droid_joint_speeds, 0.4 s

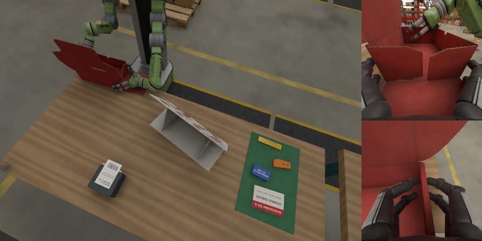R joints -17 -17 58 81 10 -84 129, 636 -92 851, 81 0 -59, 0 -100 0, 15, tips 18 -14 145, 18 16 144, -18 18 145, -18 -18 144. L joints 21 25 42 17 132 -143 45, 583 144 830, -2 -98 -18, -100 2 0, 126, tips 19 94 133, 18 -95 133, -18 -96 133, -18 97 132. Torso joints 538. Base. Camera 1162 740 1716, -43 -12 -89, -36 93 4

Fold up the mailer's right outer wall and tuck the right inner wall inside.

[0.05, 0.02, -0.01, -0.02, 0.07, 0.04, -0.10, 0.89, 0.000, 0.000, 0.005, 0.000, 0.003, 0.009, 0.000, 0.012, 0.006, 0.000, 0.001, 0.006, 0.00, 0.00, 0.00, 0.00, 0.00, 0.00, 0.00, 0.00, -0.003, 0.004, -0.003, 0.000, 0.000, 0.000, 0.000, 0.000, 0.000, 0.000, 0.000, 0.000, 0.000, 0.000, 0.000, 0.000]
